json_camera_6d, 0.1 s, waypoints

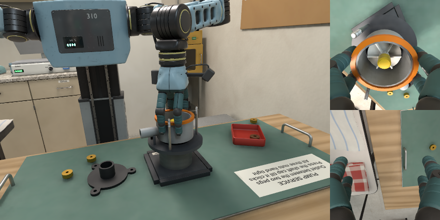R -455 -46 432, 4 94 33, 98 -10 15, 112, tips 19 -66 131, 19 66 131, -19 66 131, -19 -66 131. L 23 27 512, 4 94 33, -23 33 -92, 77, tips 19 46 131, 19 -48 131, -19 -47 131, -19 46 131. Base. Camera 322, -4 -94 -33
{"right": {"position": [-0.455, -0.046, 0.432], "rotation": [-0.172, -0.318, 0.932, 0.984, -0.095, 0.149], "gripper": 0.112, "thumb": [0.019, -0.066, 0.131], "index": [0.019, 0.066, 0.131], "middle": [-0.019, 0.066, 0.131], "ring": [-0.019, -0.066, 0.131]}, "left": {"position": [0.023, 0.027, 0.512], "rotation": [0.971, 0.036, -0.235, -0.234, 0.326, -0.916], "gripper": 0.077, "thumb": [0.019, 0.046, 0.131], "index": [0.019, -0.048, 0.131], "middle": [-0.019, -0.047, 0.131], "ring": [-0.019, 0.046, 0.131]}, "base": [0.000, 0.000, 0.000]}

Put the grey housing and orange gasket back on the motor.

{"right": {"position": [-0.455, -0.046, 0.433], "rotation": [-0.172, -0.317, 0.933, 0.984, -0.095, 0.149], "gripper": 0.112, "thumb": [0.019, -0.066, 0.131], "index": [0.019, 0.066, 0.131], "middle": [-0.019, 0.066, 0.131], "ring": [-0.019, -0.066, 0.131]}, "left": {"position": [0.023, 0.033, 0.514], "rotation": [0.973, 0.032, -0.227, -0.224, 0.331, -0.917], "gripper": 0.063, "thumb": [0.019, 0.032, 0.131], "index": [0.019, -0.028, 0.131], "middle": [-0.019, -0.025, 0.130], "ring": [-0.019, 0.025, 0.130]}, "base": [0.000, 0.000, 0.000]}
